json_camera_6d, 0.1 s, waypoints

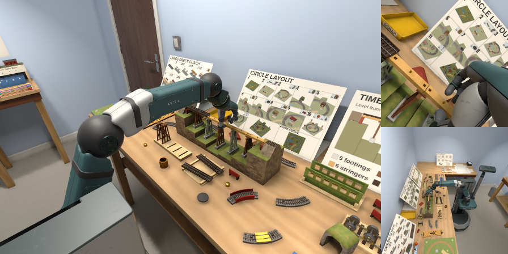R 150 -3 833, 7 86 50, 74 -38 56, 18, tips 17 24 107, 17 70 108, 6 44 74. Base. Camera 562, -7 -86 -51
{"arm": {"position": [0.150, -0.003, 0.833], "rotation": [-0.670, -0.329, 0.666, 0.739, -0.381, 0.555], "gripper": 0.018, "thumb": [0.017, 0.024, 0.107], "index": [0.017, 0.070, 0.108], "middle": [0.006, 0.044, 0.074]}, "base": [0.000, 0.000, 0.000]}

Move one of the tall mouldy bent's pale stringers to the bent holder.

{"arm": {"position": [0.150, -0.001, 0.834], "rotation": [-0.669, -0.328, 0.667, 0.739, -0.383, 0.554], "gripper": 0.010, "thumb": [0.018, 0.029, 0.107], "index": [0.018, 0.064, 0.108], "middle": [0.006, 0.044, 0.074]}, "base": [0.000, 0.000, 0.000]}
